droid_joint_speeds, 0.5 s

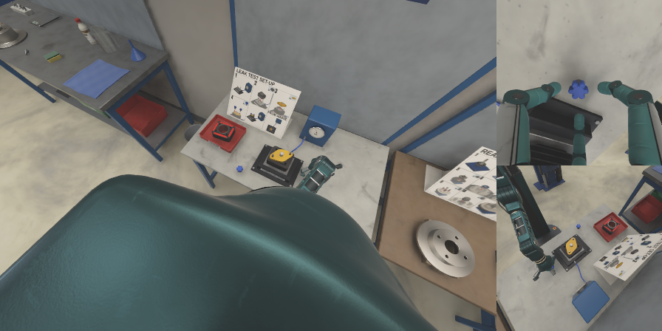R joints 11 21 64 10 -46 165, 552 -80 68, 0 0 -100, -100 1 0, 66, tips 0 -41 152, 36 21 152, -36 21 152. Torso joints 811. Base. Camera 82 32 903, 36 23 -90, 53 -85 0

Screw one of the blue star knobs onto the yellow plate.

[0.00, 0.07, -0.36, 0.05, 0.28, -0.07, 0.83, 0.000, 0.037, 0.000, -0.029, -0.017, 0.000, 0.032, -0.019, 0.000, 0.000, 0.000, 0.000, 0.000]
